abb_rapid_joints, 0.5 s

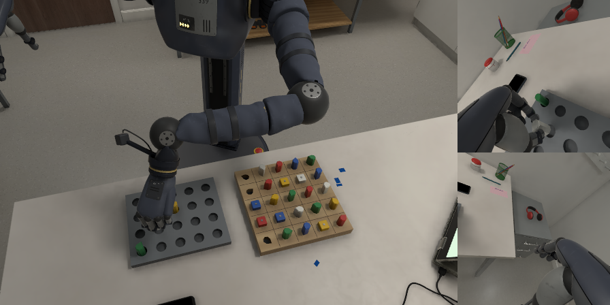R joints 89 67 -54 120 78 -98 47, 475 -295 1062, 0 0 -100, 100 0 0, 96, tips 15 -12 123, 21 106 124, 4 106 125, -13 107 122, -28 104 102. L joints 78 26 -86 88 45 -72 69, 639 79 809, 0 0 -100, -100 -3 0, 4, tips 15 -33 124, 16 -60 125, 6 -44 72, -10 -40 63, -21 -39 57. Torso joints 584. Camera 944 346 1526, -60 -18 -78, -30 96 1
T_ROB_R: MoveAbsJ [89.1,66.9,-53.6,119.6,78.3,-97.5,47.4], vmax, fine, tool0;
T_ROB_R: g_MoveTo 96.0;
T_ROB_R: Set_thumb [14.9,-12.0,123.1];
T_ROB_R: Set_index [21.1,105.6,124.2];
T_ROB_R: Set_middle [3.9,106.3,125.3];
T_ROB_R: Set_ring [-12.5,106.7,121.6];
T_ROB_R: Set_little [-28.1,104.4,102.2];
T_ROB_L: MoveAbsJ [77.7,26.3,-86.3,87.6,45.1,-72.1,69.1], vmax, fine, tool0;
T_ROB_L: g_MoveTo 4.2;
T_ROB_L: Set_thumb [15.3,-32.6,123.6];
T_ROB_L: Set_index [15.7,-59.5,125.0];
T_ROB_L: Set_middle [6.2,-44.1,71.8];
T_ROB_L: Set_ring [-9.7,-40.1,63.2];
T_ROB_L: Set_little [-21.0,-39.3,56.6];
Set_torso [584.0];

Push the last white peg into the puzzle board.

T_ROB_R: MoveAbsJ [89.0,67.0,-53.7,119.7,78.2,-97.4,47.4], vmax, fine, tool0;
T_ROB_L: MoveAbsJ [80.4,42.7,-84.0,95.0,60.0,-60.1,40.5], vmax, fine, tool0;
T_ROB_L: g_MoveTo 0.0;
T_ROB_L: Set_thumb [16.3,-45.2,119.6];
T_ROB_L: Set_index [17.7,-46.5,120.9];
T_ROB_L: Set_middle [6.3,-44.3,66.6];
T_ROB_L: Set_ring [-9.6,-40.0,58.9];
T_ROB_L: Set_little [-20.8,-39.9,52.9];
